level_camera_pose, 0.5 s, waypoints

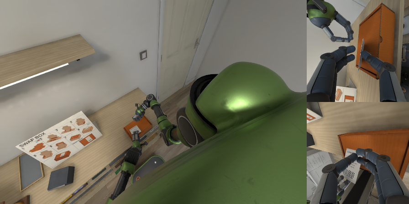R -153 842 388, -41 85 -32, 67 53 53, 0, tips 0 -9 143, 12 4 145, -12 3 146. L -134 837 262, -12 34 93, 27 91 -30, 12, tips 0 16 146, 12 -14 146, -12 -14 146. Base. Camera 1778, 0 82 57, 100 0 0
R462711347459585468567553553000t500500500i500500500m500500500 L467709315488534593527591470012t500500500i500500500m500500500 B500500500

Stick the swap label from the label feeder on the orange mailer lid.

R462710347459585467566553553000t500501502i500502502m500501501 L469712323484535593528591471012t500499500
